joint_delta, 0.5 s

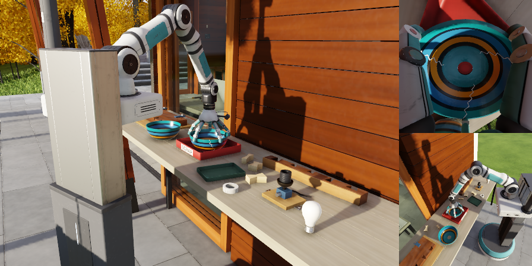R joints -1 56 91 0 33 -138, 628 8 66, 0 0 -100, -75 66 0, 158, tips 0 -107 135, 103 -34 135, 64 88 135, -64 87 135, -103 -34 135. Torso joints 862. Base. Camera -669 -878 547, 78 57 -28, 59 -81 1

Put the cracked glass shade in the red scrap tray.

R500498502502500498500t501505502i489507507m490486509r510489508l509506506 B500500500
